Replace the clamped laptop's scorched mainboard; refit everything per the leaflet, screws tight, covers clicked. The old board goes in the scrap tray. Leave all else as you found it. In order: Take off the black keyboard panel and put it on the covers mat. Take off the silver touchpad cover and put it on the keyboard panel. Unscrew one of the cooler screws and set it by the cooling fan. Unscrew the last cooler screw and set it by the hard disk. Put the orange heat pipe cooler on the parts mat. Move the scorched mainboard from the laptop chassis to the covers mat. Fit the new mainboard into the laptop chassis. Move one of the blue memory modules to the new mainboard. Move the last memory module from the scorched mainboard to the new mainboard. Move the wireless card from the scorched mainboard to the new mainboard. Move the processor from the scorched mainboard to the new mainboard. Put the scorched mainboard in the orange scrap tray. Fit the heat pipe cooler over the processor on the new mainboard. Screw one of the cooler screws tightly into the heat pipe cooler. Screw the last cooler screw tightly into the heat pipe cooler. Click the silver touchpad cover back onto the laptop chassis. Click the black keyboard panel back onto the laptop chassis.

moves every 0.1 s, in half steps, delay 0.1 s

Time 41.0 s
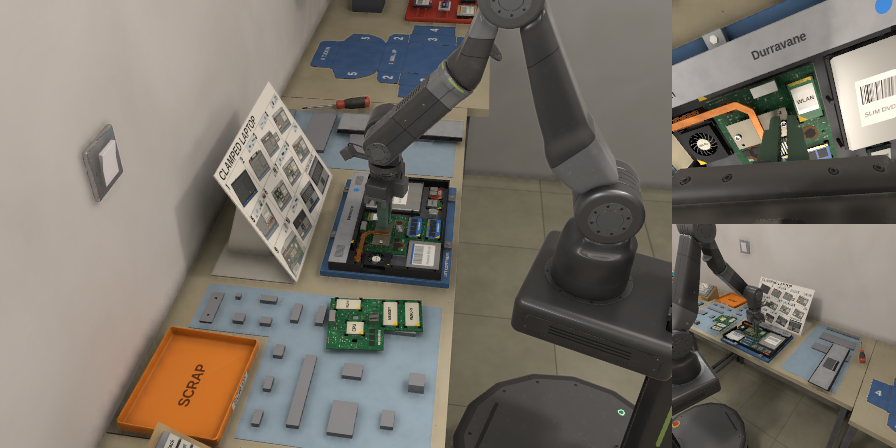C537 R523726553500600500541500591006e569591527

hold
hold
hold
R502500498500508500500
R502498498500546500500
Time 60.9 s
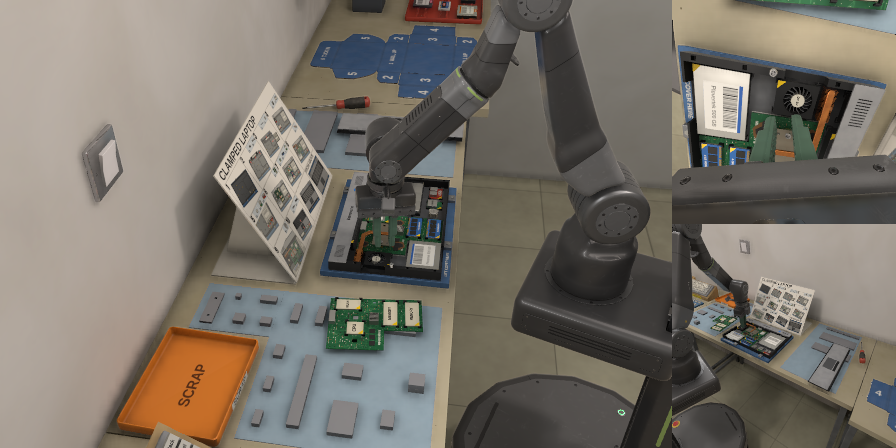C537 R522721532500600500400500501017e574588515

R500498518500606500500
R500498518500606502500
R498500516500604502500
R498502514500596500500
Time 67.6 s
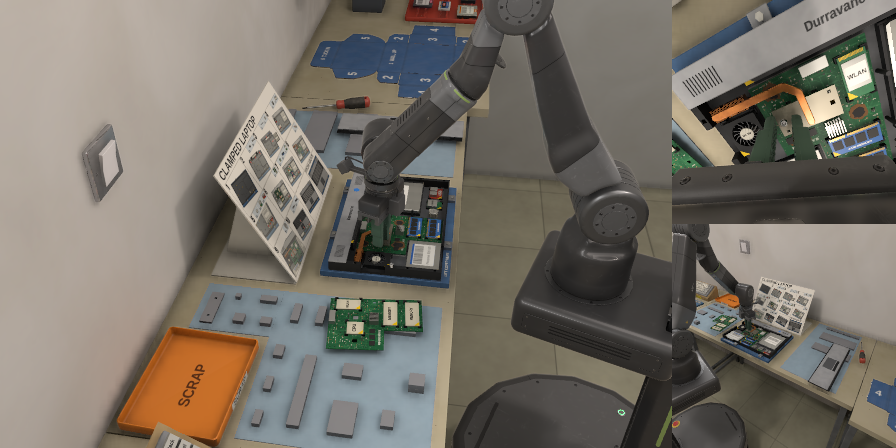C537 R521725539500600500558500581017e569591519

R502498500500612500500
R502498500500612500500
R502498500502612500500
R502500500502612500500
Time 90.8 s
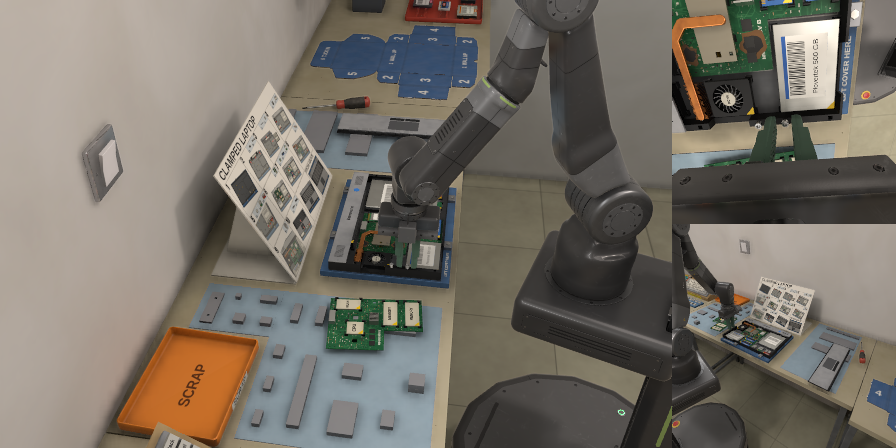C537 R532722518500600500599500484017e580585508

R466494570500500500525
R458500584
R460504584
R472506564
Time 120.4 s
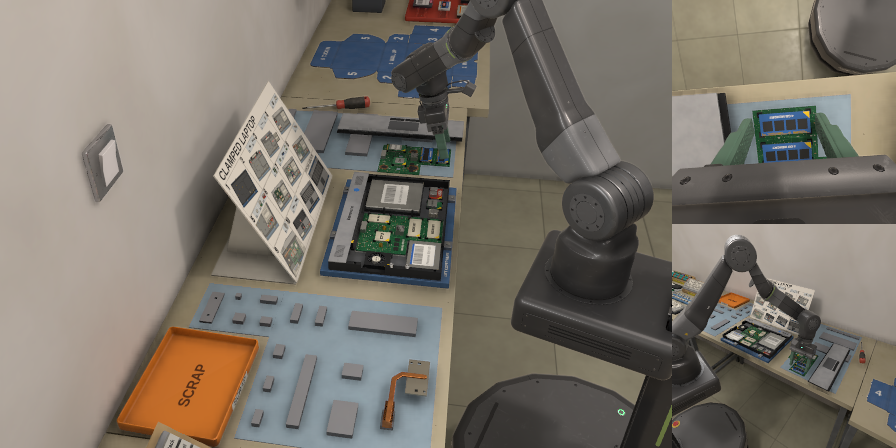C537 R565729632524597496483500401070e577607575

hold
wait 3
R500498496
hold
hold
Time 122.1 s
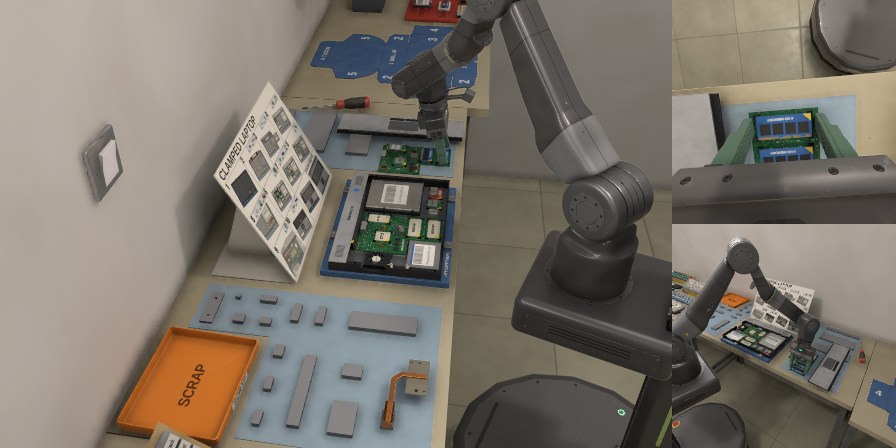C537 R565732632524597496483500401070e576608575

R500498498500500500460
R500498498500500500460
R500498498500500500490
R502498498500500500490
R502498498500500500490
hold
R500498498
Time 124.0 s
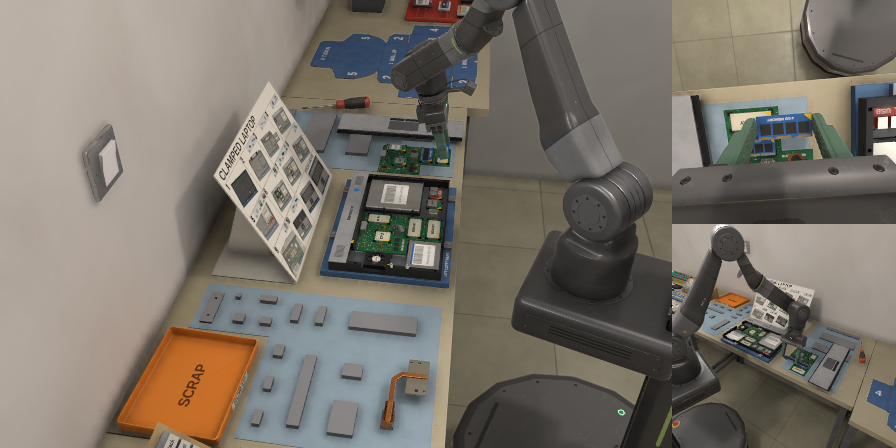C537 R562720617524597496483500401063e579598562

R482498396500498500500
R482498396
R482498396
R484498398
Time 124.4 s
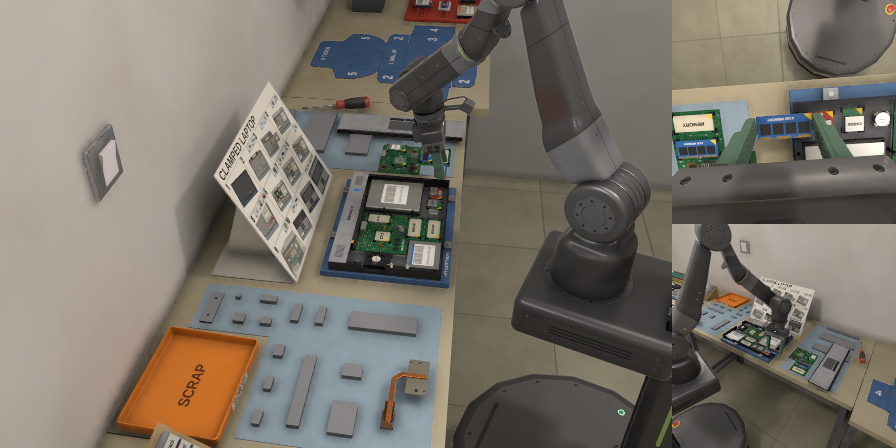C537 R558720595525597497484501401063e578592549

R484500398
R482500398
R482498396
R484500400
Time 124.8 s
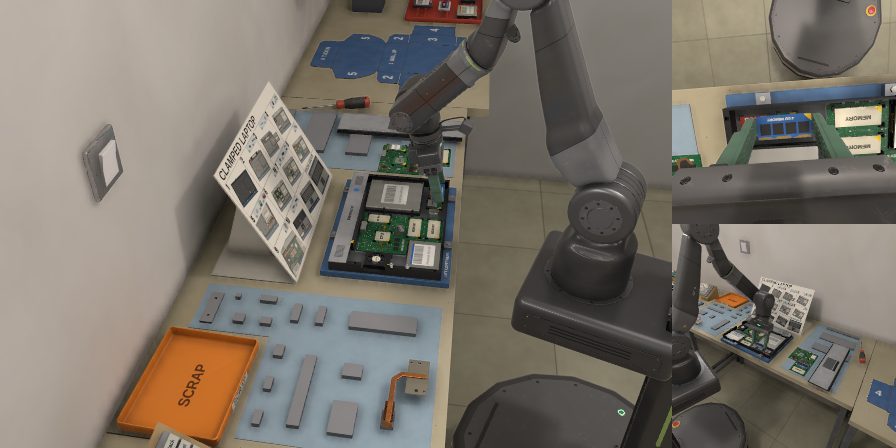C537 R554720573525597497484501401063e578588537

R486506410
R488512426
R492518456
R496522482
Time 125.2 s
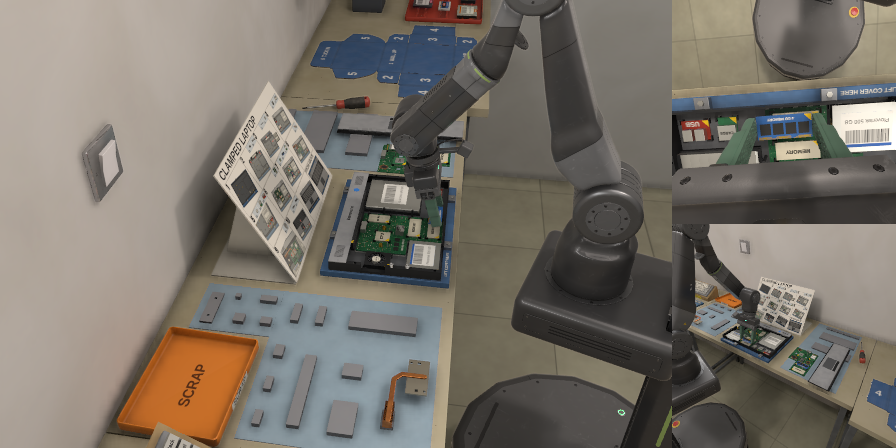C537 R551721553525597497484501401063e578587527

R500514496
hold
hold
R500500500
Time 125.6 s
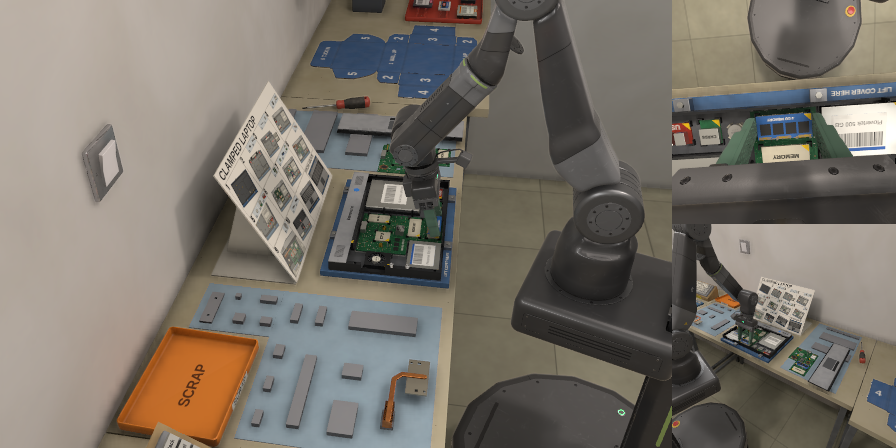C537 R551724551525597496484500401063e575588527

hold
R500502500
R502506500
R502510500
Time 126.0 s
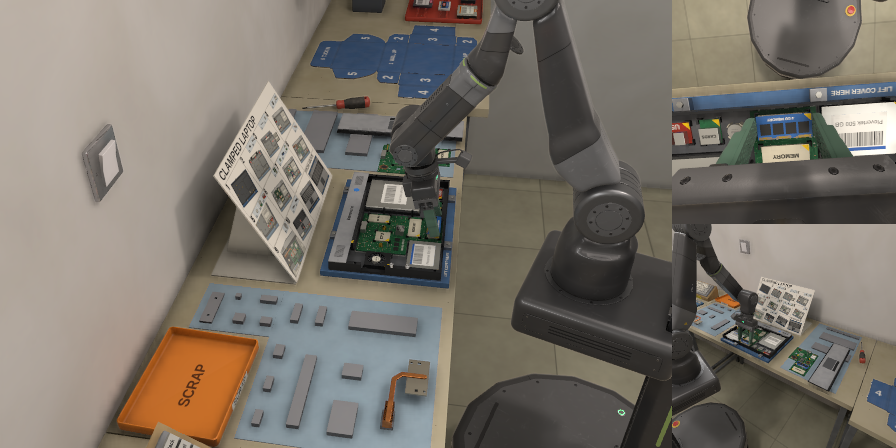C537 R550725551524597496484500401063e575588527

R502510500
hold
hold
hold
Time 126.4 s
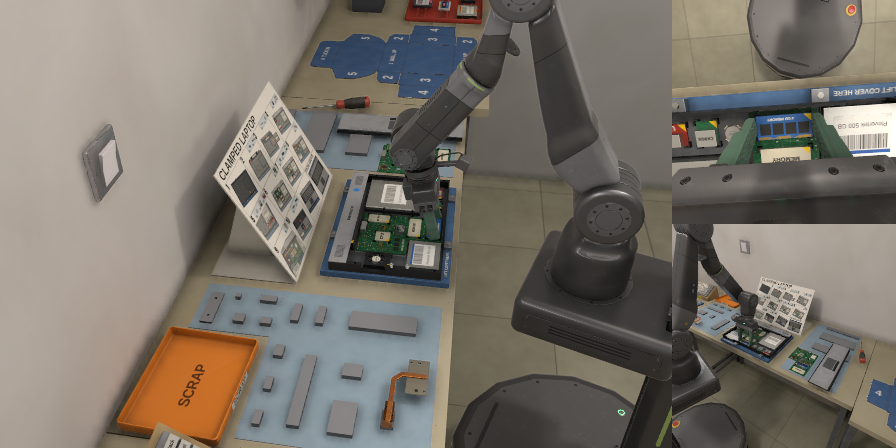C537 R550727551524597496484500401063e573589527

hold
R502502500
hold
hold
R502502500
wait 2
R502500500
R502498500
hold
R502500500
R502504500
R502508500
R502514500
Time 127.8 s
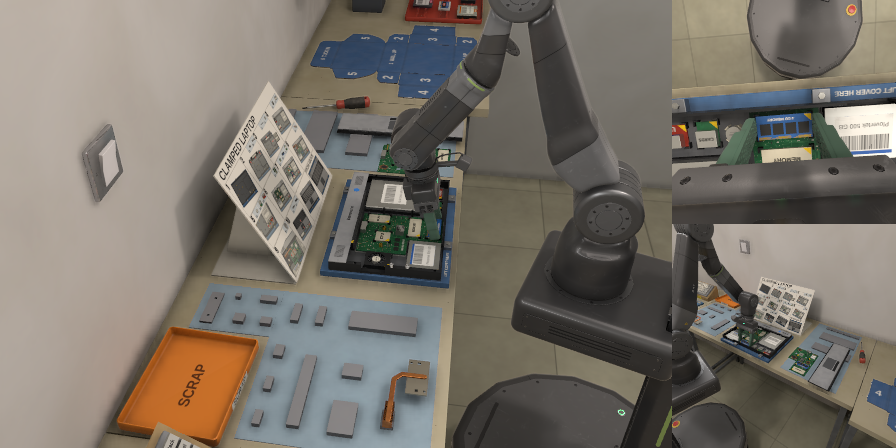C537 R551727551524597496484500401063e573589528

R504520500
R504522500
R504526500
hold
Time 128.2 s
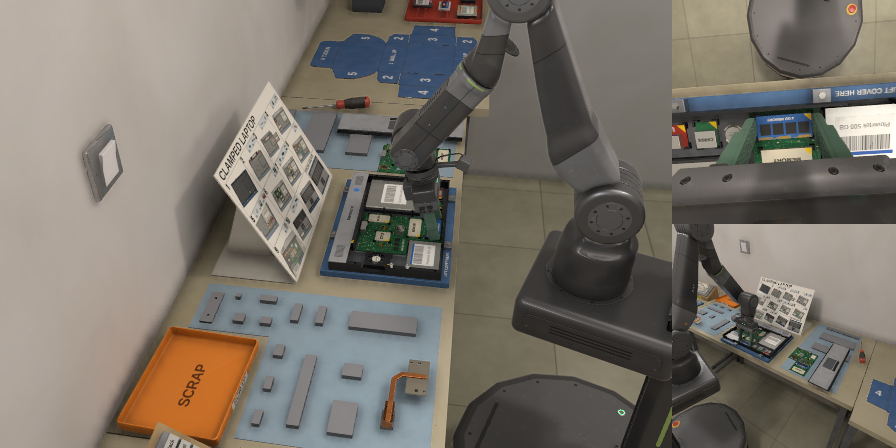C537 R551727551524597496484500401063e572589528

hold
R504514500
R502504500500500500510
R502502500500500500508
hold
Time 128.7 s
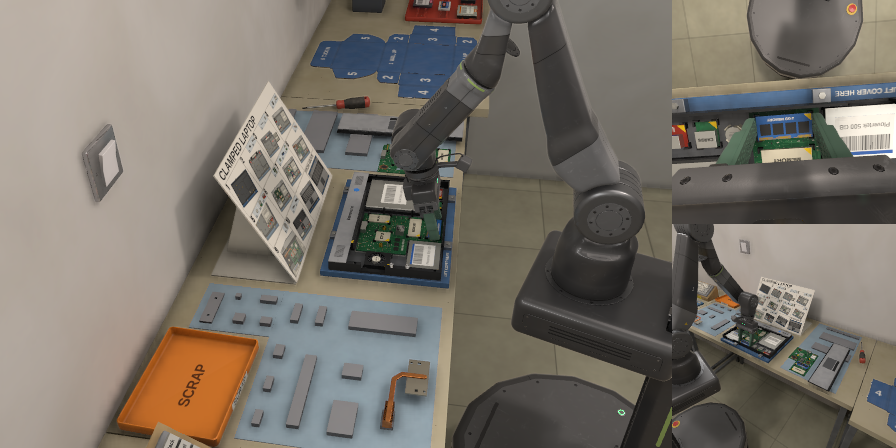C537 R551727551524597496484500401063e573589528

hold
hold
hold
hold
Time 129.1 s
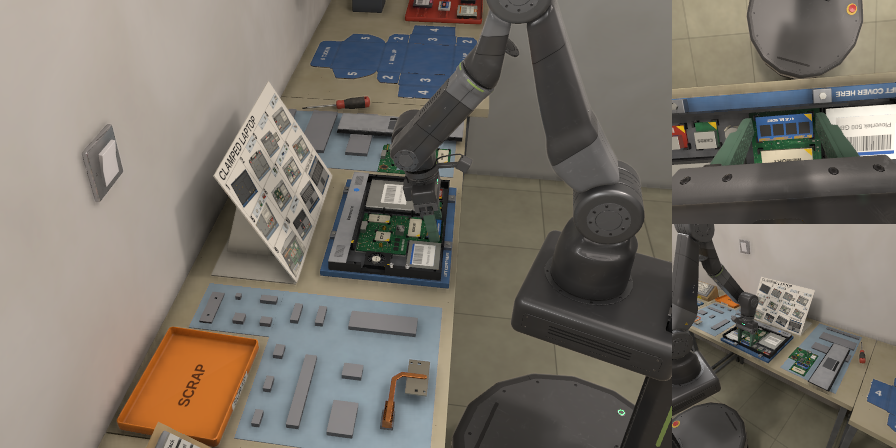C537 R551728551524597496484500401071e573590528

hold
R502488498
R500478498502500504500
R498482500504502516500
R498492502504500528460
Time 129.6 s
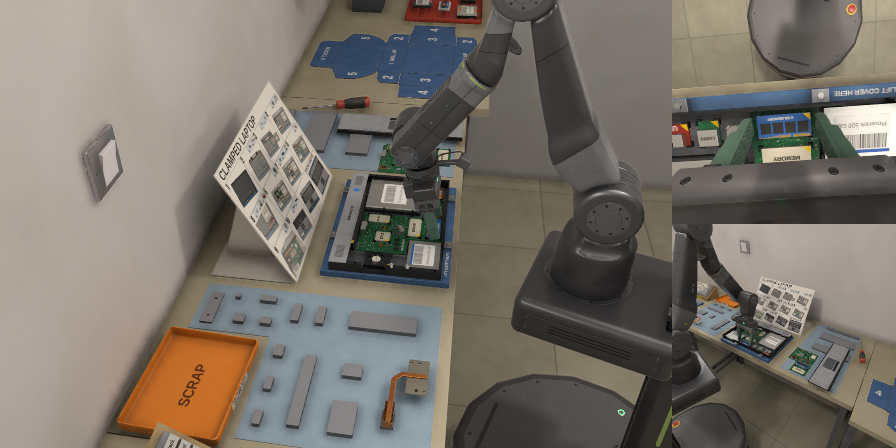C537 R550725551523597497484500401071e575588527

R498496502504500530460
R496498500504500528460
R498504500504500518460
R500508500502500506464
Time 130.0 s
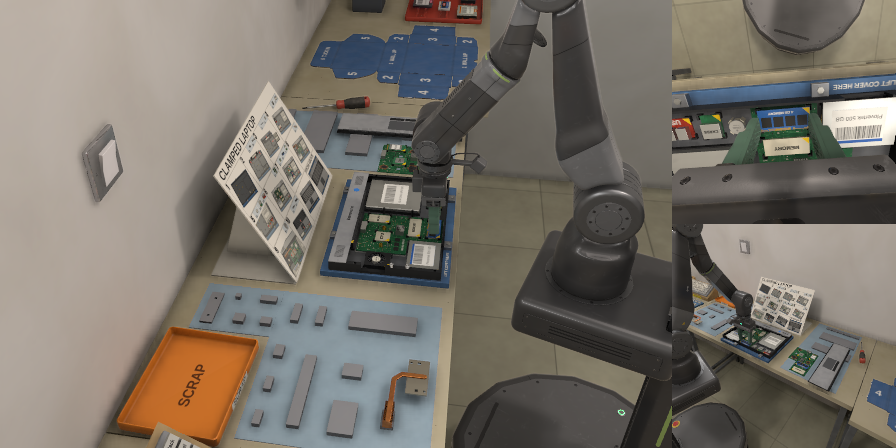C537 R549724551501600500484500401033e584584525

R500512500
R500512500
R500510500
R502510500
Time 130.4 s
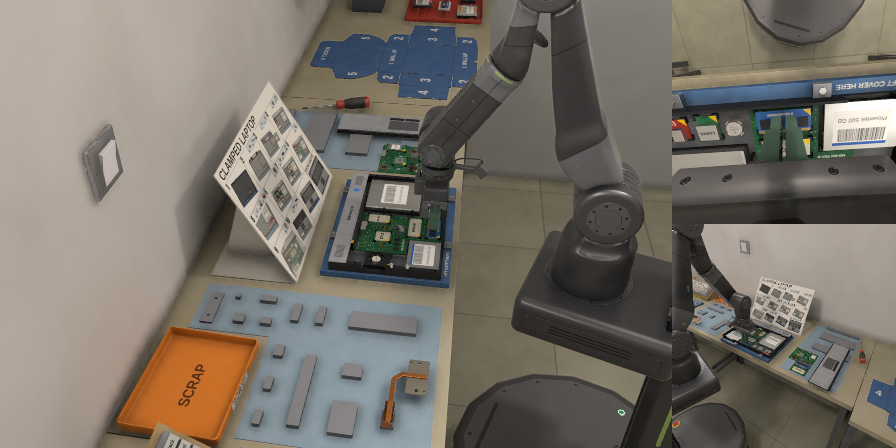C537 R549726551500600500484500401004e582585526

R502512500
R502518500
R502522500
R502526500
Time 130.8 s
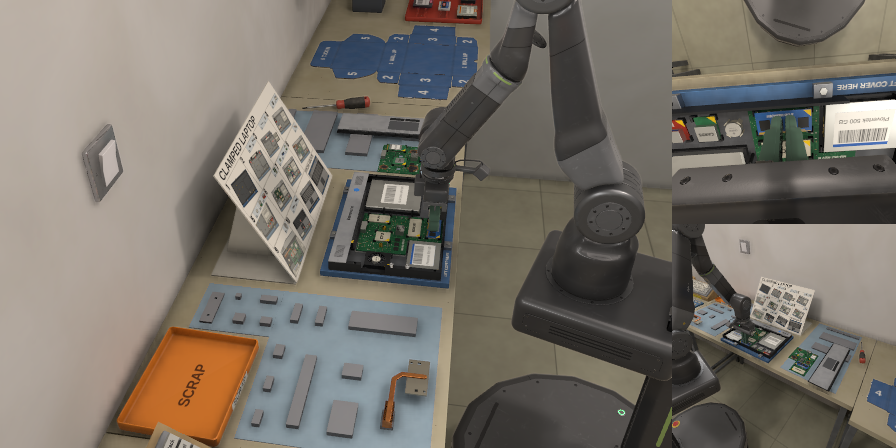C537 R549727551500600500484500401004e581585526

R502528500
hold
hold
R502514500
R502498502
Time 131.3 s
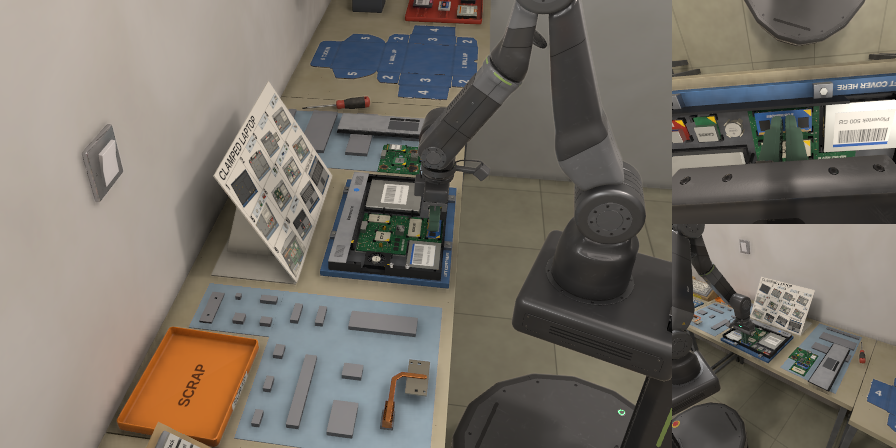C537 R549727551500600500484500401004e581585526

R502480510
R504464524500500498500
R506464554498500496500
R508476584498500492540
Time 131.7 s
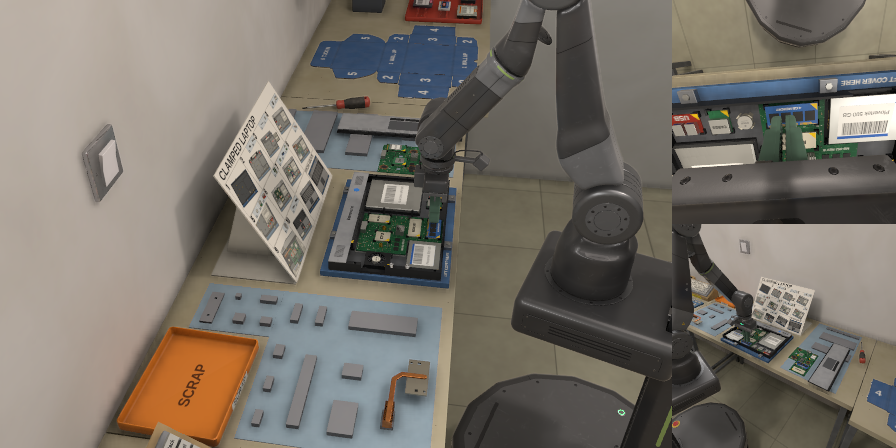C537 R550722555501600500484500401004e585584526

R508488604500500492540
R508496608500500490540
R508500608498500490540
R508500608500500490540
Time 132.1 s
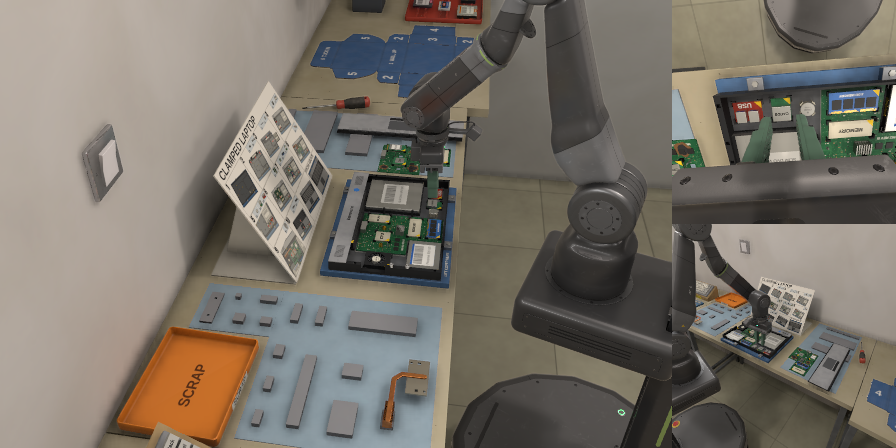C537 R551720577508600498484500401038e584586536

R510500610500500490526
R508500608500500490500
R508500608500500490500
R508500606500500490500
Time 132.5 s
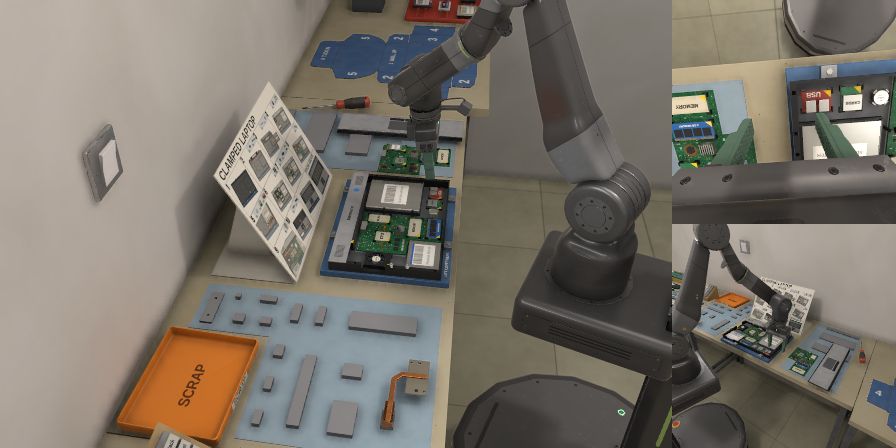C537 R553720601515599497484499401070e579592550

R510502606500500490500
R510504606500500492500
R508518596500500492500
R506530580500500492500
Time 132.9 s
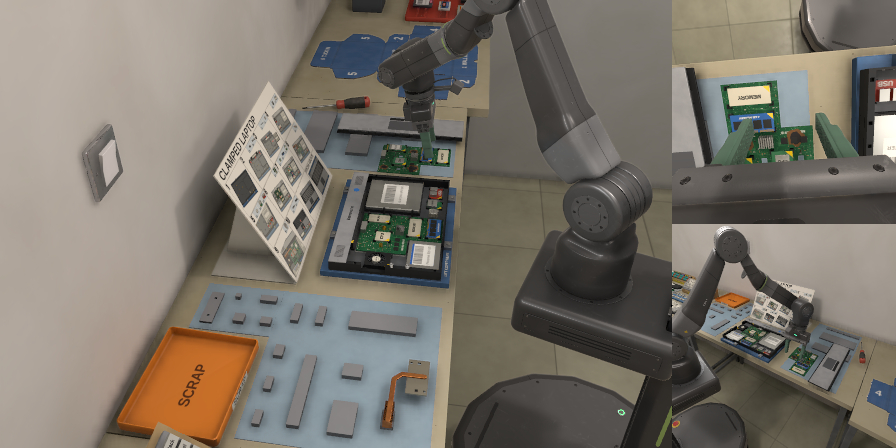C537 R554721624521598496483499401070e575601565

R504536548
R502534520
R502520504
hold
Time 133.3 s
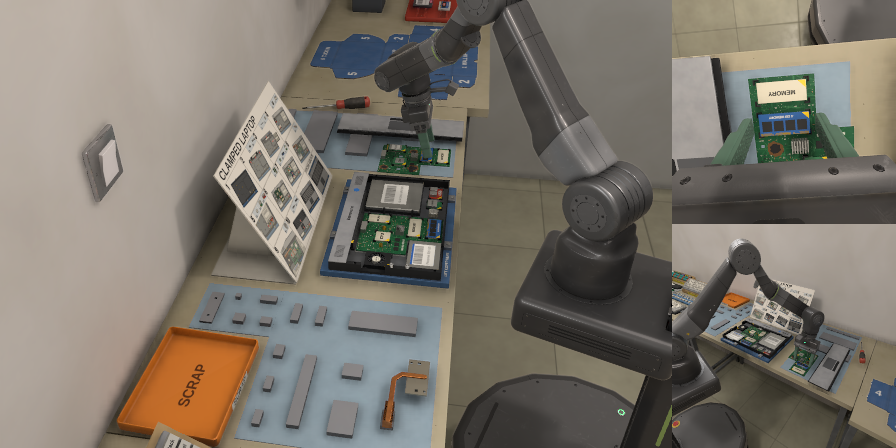C537 R555729634524597495483500401070e572610575

hold
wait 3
R500498496
hold
hold
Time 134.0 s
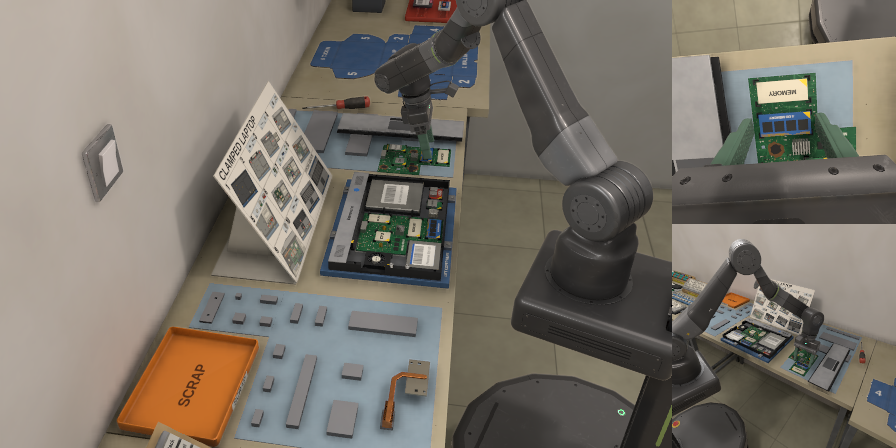C537 R555729634524597496483500401070e572610575

R500498498
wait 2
R502504498
R502510498
R502514498
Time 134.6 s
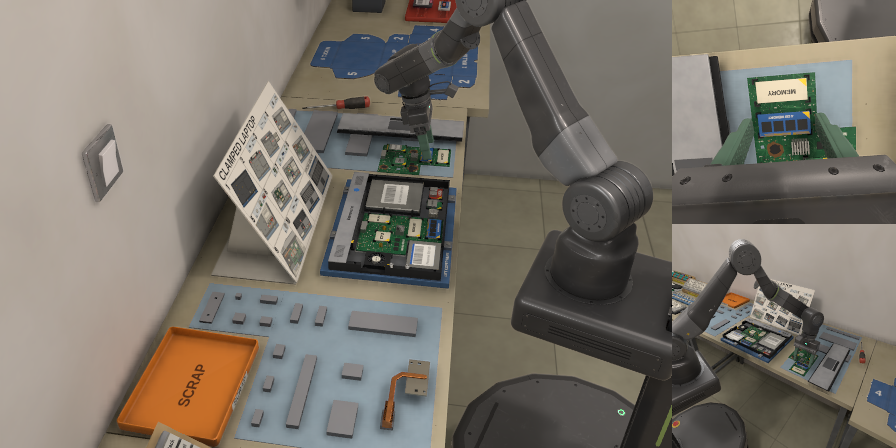C537 R555729634524597496483500401070e571610575

R500514498
hold
hold
R500498498500500500460
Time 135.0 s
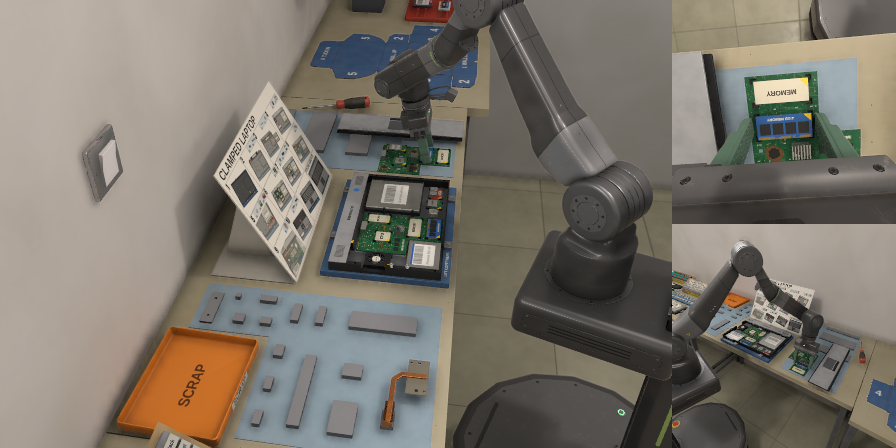C537 R555732634524597496483500401070e570612576

R502498498500500500460
R502498498500500500460
hold
R500498498500500500460
R500498498502500500490
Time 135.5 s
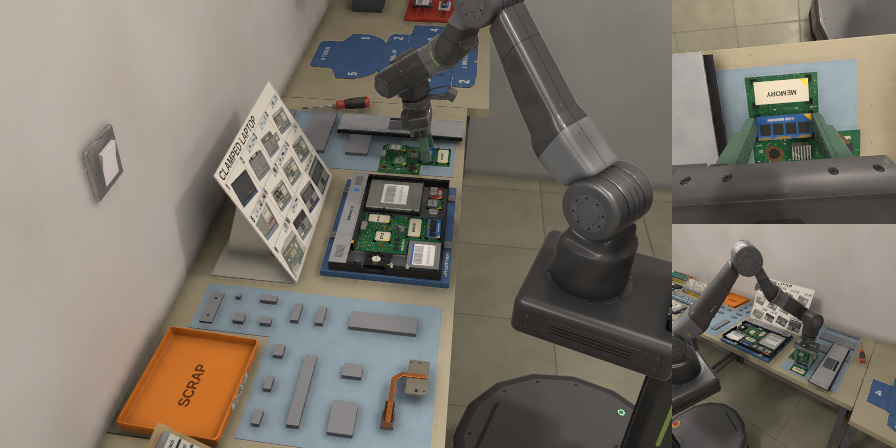C537 R555732634524597496483500401063e571612576

R500498498502500500490
R500498498500500500490
hold
hold
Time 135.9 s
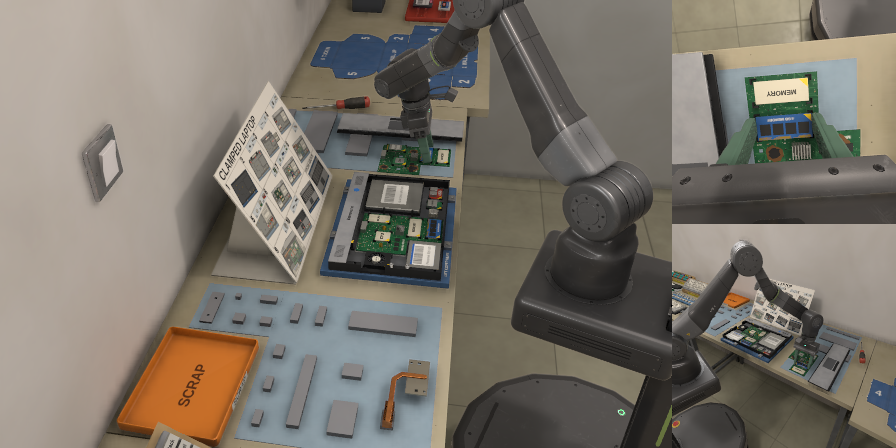C537 R555732634524597496483500401062e570611576

hold
hold
R500484498
R500468492
R498452474
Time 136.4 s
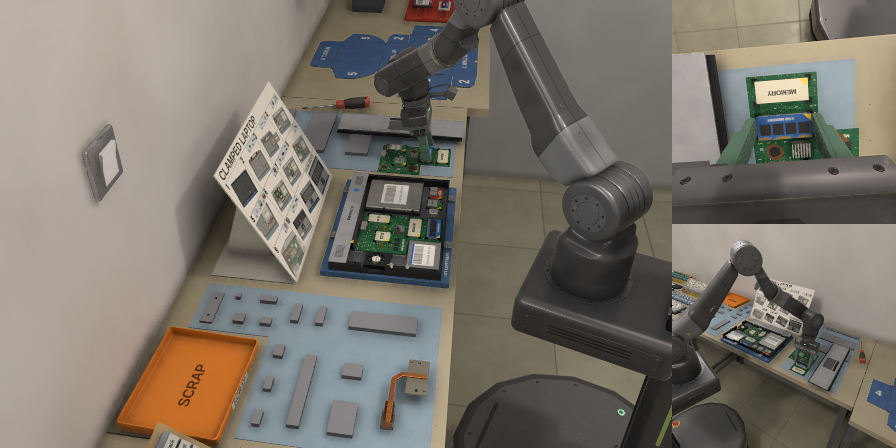C537 R555730634524597496483500401062e571611575

R494448450
R486458424
R482478406
R482492398
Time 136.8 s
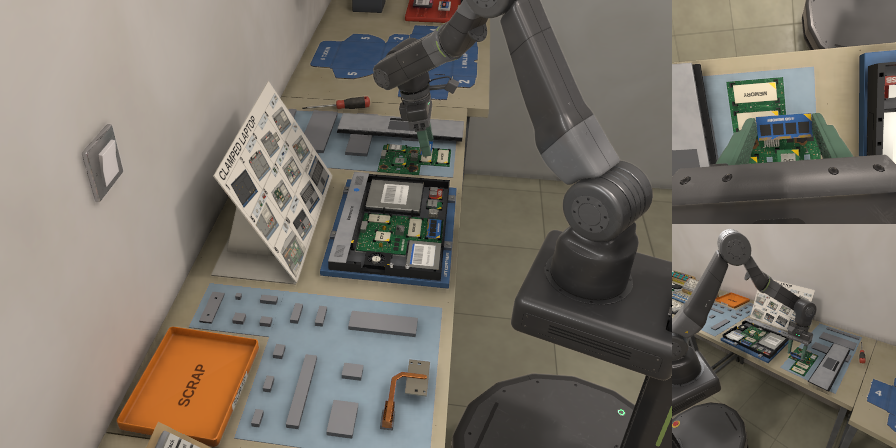C537 R553721621524597496484500401062e573603566

R484496396
R482498396
R482498396
R482500396
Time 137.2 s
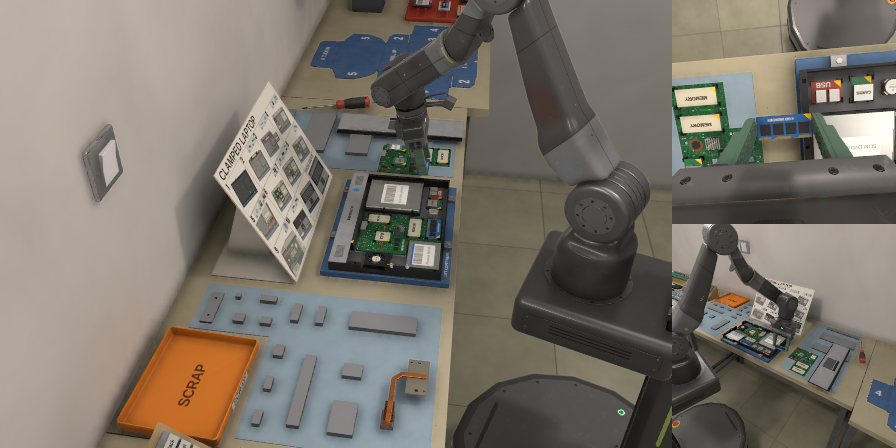C537 R549720599524597496484500401062e573596553

R484498396
R484498398
R484498398
R482500398498498500500
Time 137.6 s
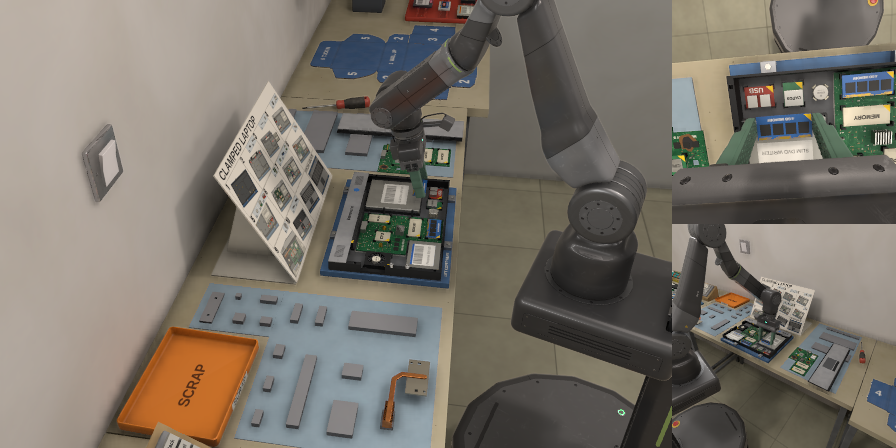C537 R545720577525597496484501401062e573592541

R482500400
R484506410
R490514426
R494518456
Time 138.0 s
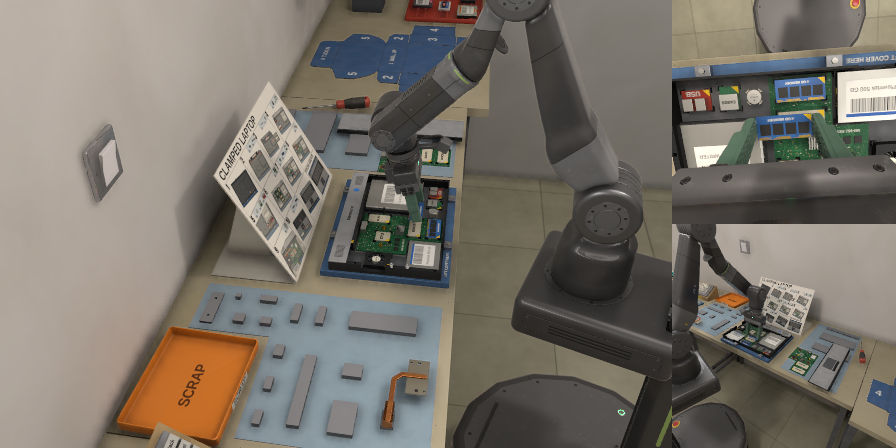C537 R541721557525597496485500401062e573590530

R498520482
R500514496
hold
hold
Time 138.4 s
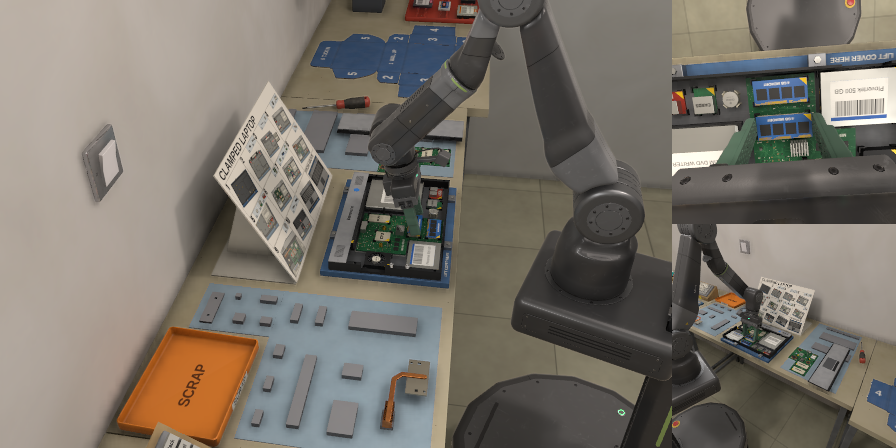C537 R540725553525597496484500401062e570591528

hold
hold
hold
R502498502
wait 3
R502504500
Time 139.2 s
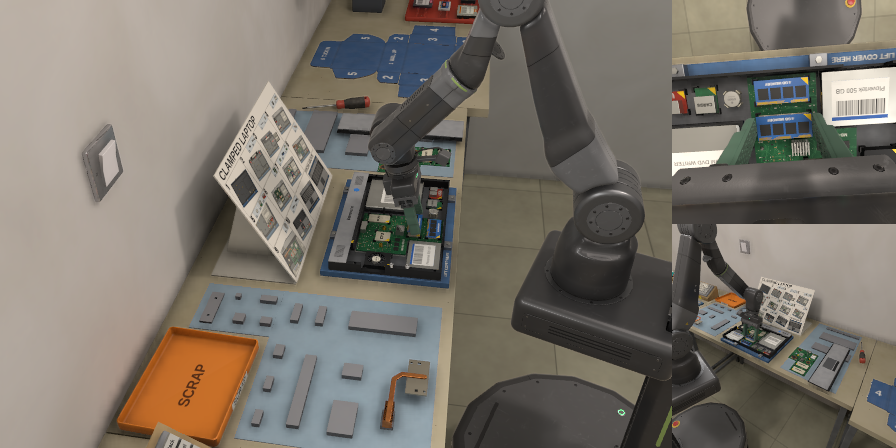C537 R541725553525597496484500401062e570591528

R502510500
R502510500
R502508500
hold
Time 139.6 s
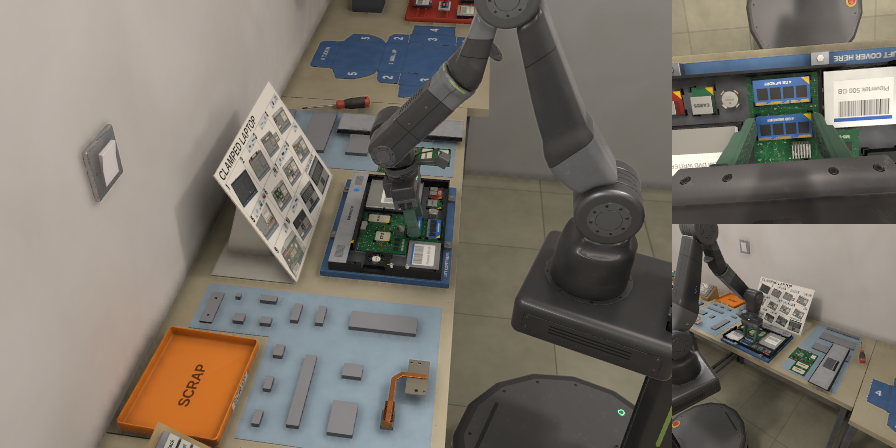C537 R541726553525597496484500401062e568592528

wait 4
R502498500
hold
R502500500
R502504500
R502508498
R504514498502500500500
R504518498
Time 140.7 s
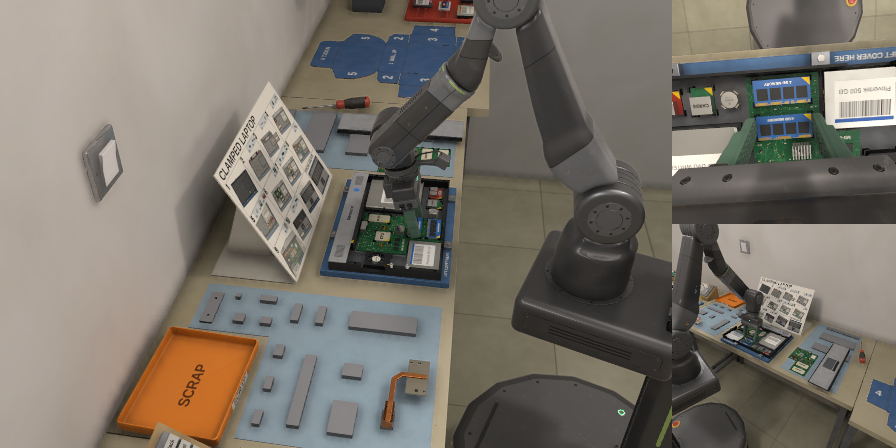C537 R541727553525597496484500401062e568592528

R504522500
R506526500
hold
hold
R504514500
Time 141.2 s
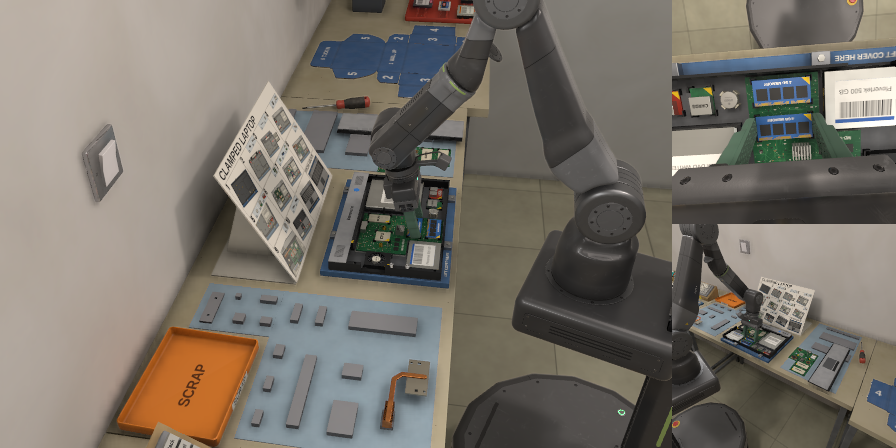C537 R541727553524597496485500401062e568592529

R502504500500500500510
R502500500500500500506
hold
hold
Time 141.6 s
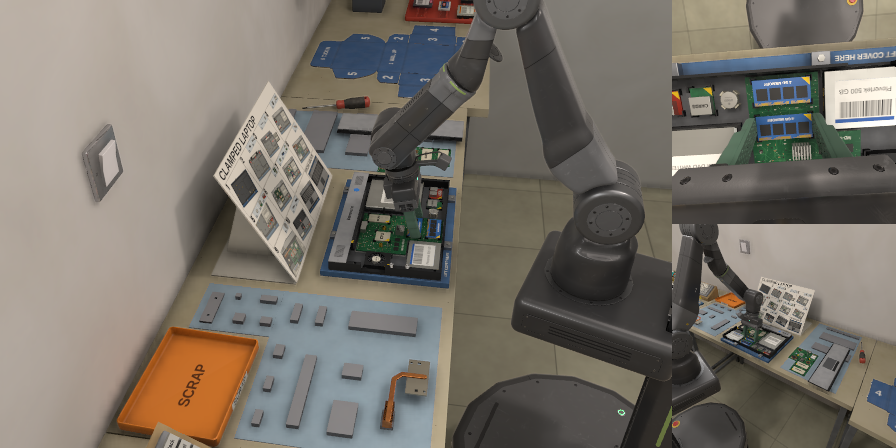C537 R541727553524597496485500401062e568592528

hold
hold
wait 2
R502488500
R500480500502500504500
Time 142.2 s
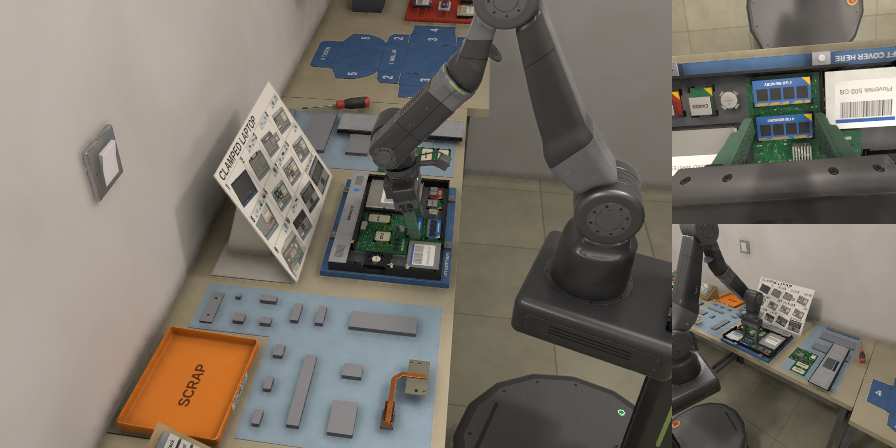C537 R541727553524597496485500401068e568592528

R498484500504500516500
R498492500504500528460
R498496500504500530460
R496498500504500528460
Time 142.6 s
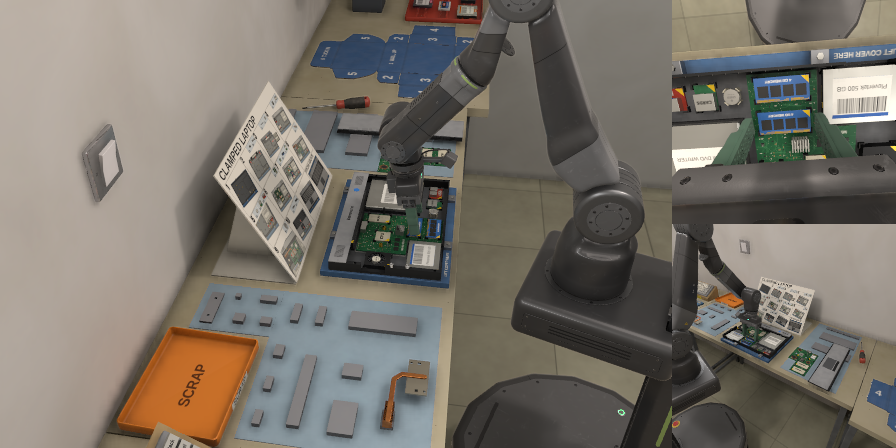C537 R540724553513599498485500401068e574588527

R496504500502500518460
R500508500502500506466
R502510500
R502510500500500500500
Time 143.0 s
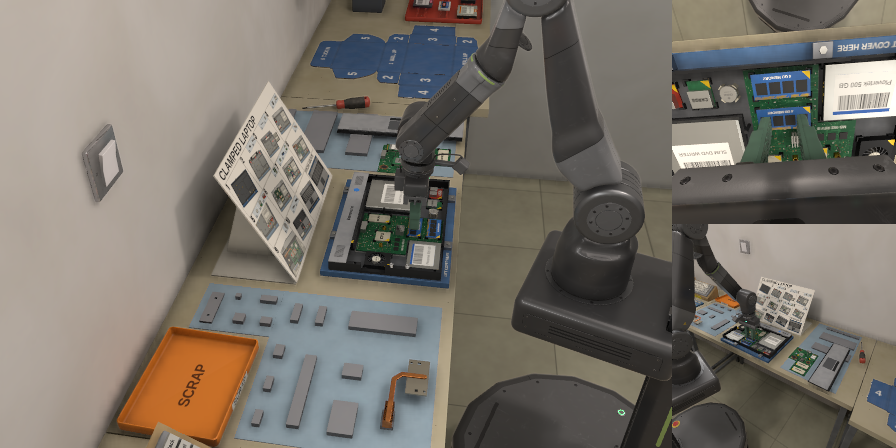C537 R539725553500600500484500401028e578587526

R502512500
R502512500
R500512500
R500516500
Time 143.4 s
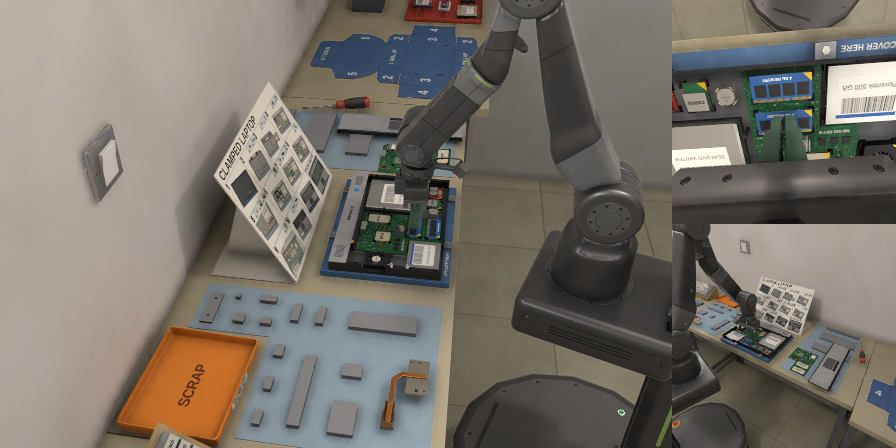C537 R539727553500600500484500401004e576588527

R500522500
R500526500
hold
hold
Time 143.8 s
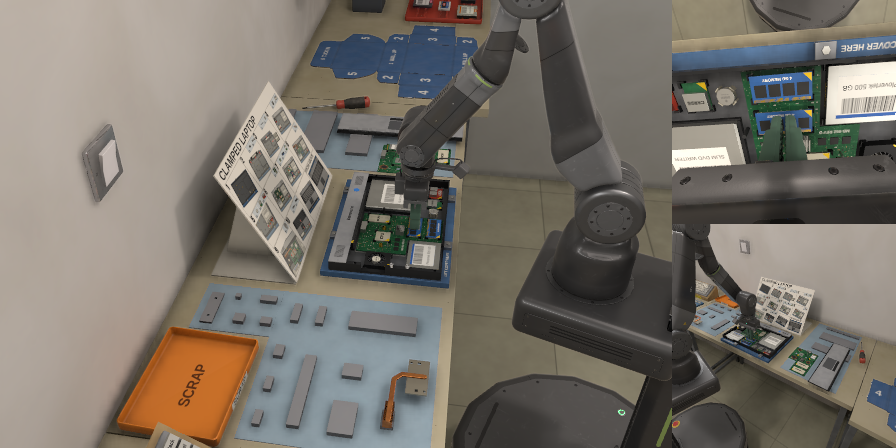C537 R539727553500600500484500401004e576588527

R502514500
R500498500
R500480508
R500464520
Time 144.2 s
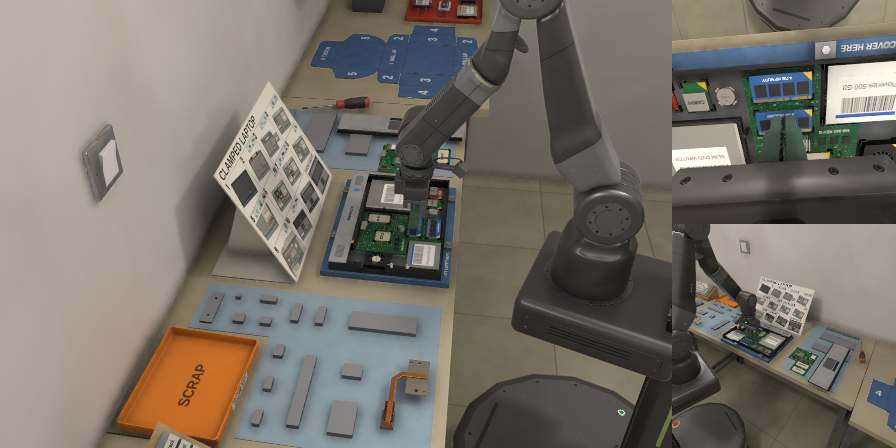C537 R539726553500600500484500401004e576588527

R500464550
R496476580500500500532
R494488600
R494496604
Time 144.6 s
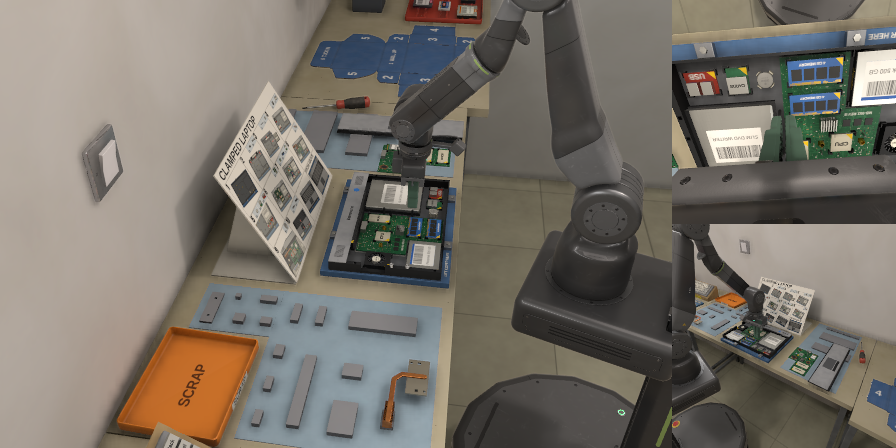C537 R539720566500600500484500401004e581586531

R496498604
R496500604
R494500606502502500500
R494500606
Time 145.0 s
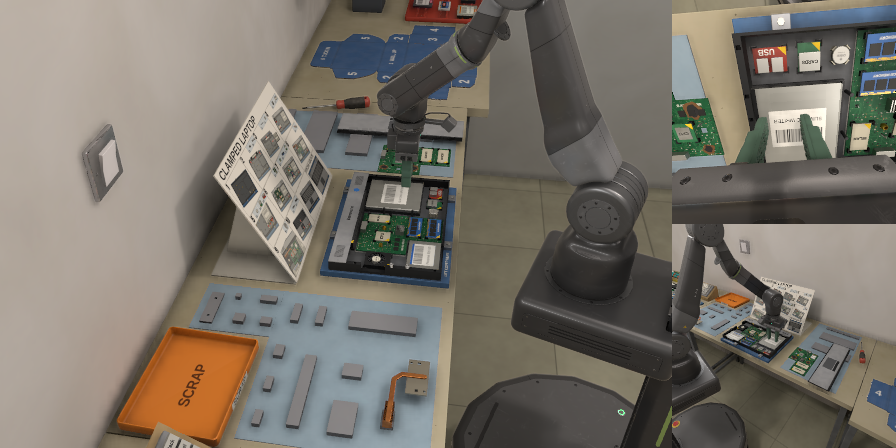C537 R537720589500600499484500401036e577590543

R496498604
R496498602
R494500604
R494500604
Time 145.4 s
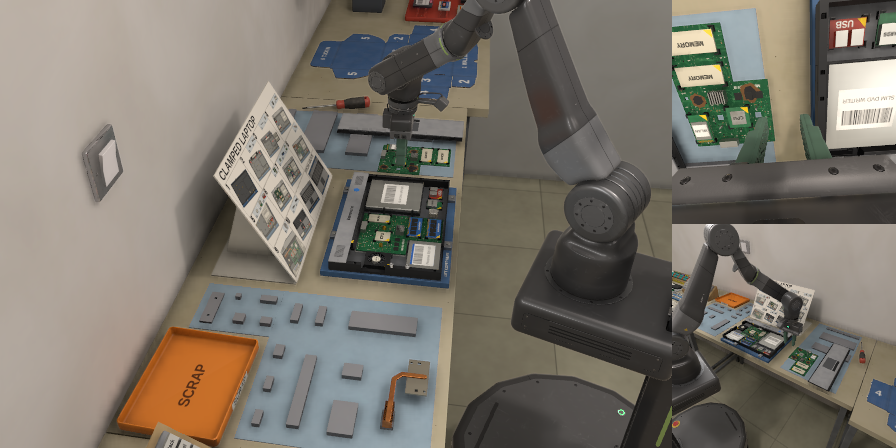C537 R536720612500600500484500401036e574597555

R494502602
R494506600
R496522590
R498536572
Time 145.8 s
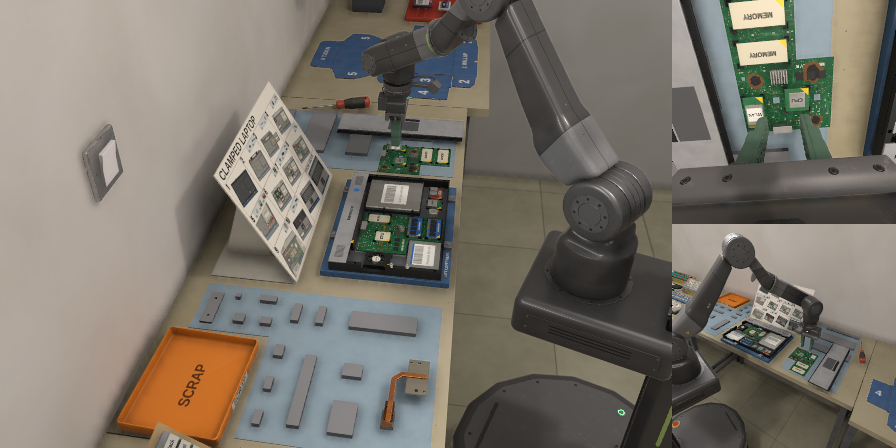C537 R534721635500600500484500401036e571606569

R498538542
R498532518
R500518504
hold
